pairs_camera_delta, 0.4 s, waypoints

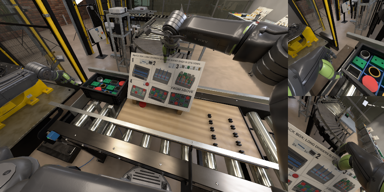R 122 -206 550, 2 61 79, 27 -77 58, 0, tips 15 40 123, 23 56 124, 6 54 126, -10 41 58, -21 40 52. L -475 -98 656, 32 41 85, 69 52 -51, 35, tips 15 -12 124, 15 -82 126, 7 -43 74, -10 -40 66, -22 -39 60. Base. Head 10 47. Camera 556, 0 -68 -73

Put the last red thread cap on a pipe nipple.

R: position x=+0 y=+0 z=-3 rotation rx=+0.3 ry=+0.1 rz=+0.0 thumb thumb_x=+3 thumb_y=+24 thumb_z=-12 index index_x=-2 index_y=-10 index_z=-5 middle middle_x=-1 middle_y=-15 middle_z=-9 ring ring_x=+0 ring_y=+1 ring_z=-1 little little_x=+0 little_y=+1 little_z=-1 | L: position x=+0 y=+0 z=+0 grip=+1 thumb thumb_x=+0 thumb_y=+0 thumb_z=+0 middle middle_x=+0 middle_y=+0 middle_z=-1 ring ring_x=+0 ring_y=+0 ring_z=+0 little little_x=+0 little_y=+0 little_z=-1 | base forward=+0 left=+0 turn_left=+0.0
